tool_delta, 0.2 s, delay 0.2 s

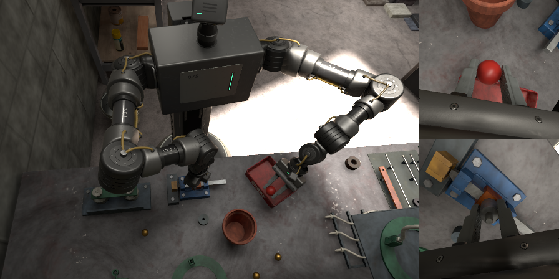R 35 1000 358, 0 100 0, 49 0 87, 25. L 306 954 315, -49 79 -37, -60 0 80, 33. Base. Camera 1080, 7 88 48, 100 -9 0

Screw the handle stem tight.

R500500500500499523515 L500500500500500500467
